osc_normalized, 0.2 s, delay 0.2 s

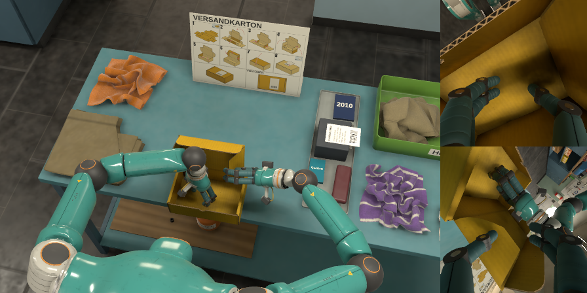R 483 -91 967, 15 93 -35, -66 35 67, 52, tips 0 -36 145, 12 34 146, -12 34 146. L 458 19 820, 0 0 -100, 53 85 0, 46, tips 0 33 145, 12 -31 147, -12 -31 147. Base. Camera -241 -281 2287, 52 16 -84, 22 -97 -5

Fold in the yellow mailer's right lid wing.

[-0.081, -0.035, 0.001, 0.007, 0.001, -0.091, 0.21, 0.000, 0.000, 0.000, 0.000, 0.000, 0.000, 0.000, 0.000, 0.000, 0.000, 0.000, 0.000, 0.000, 0.000, 0.000, 0.15, 0.000, 0.000, 0.000, 0.000, -0.007, -0.004, 0.000, 0.000, 0.000, 0.000, 0.000, 0.000]
